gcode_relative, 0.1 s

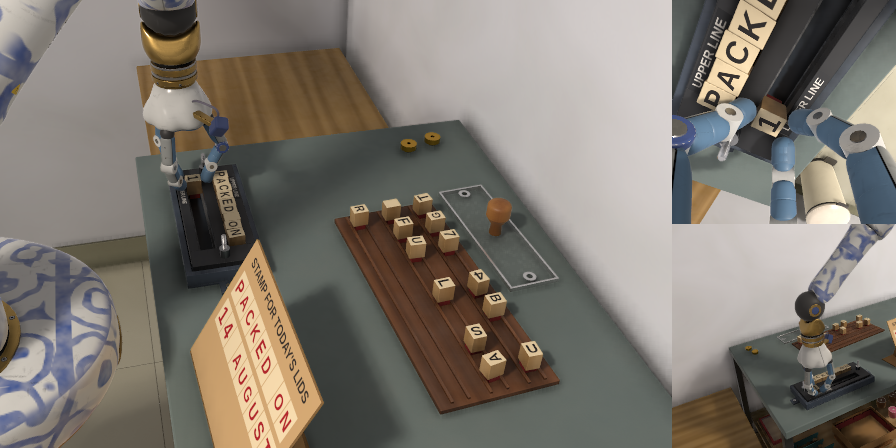R 338 353 846, -1 -3 -100, -100 0 1, 24, tips 0 -32 148, 11 6 148, -14 7 147. Base. Camera 270 -631 1499, 23 76 -61, 96 -27 3

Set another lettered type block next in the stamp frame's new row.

G91 G1 X0.3 Y0.3 Z4.5 A0.0 B0.0 C0.0 S25.6
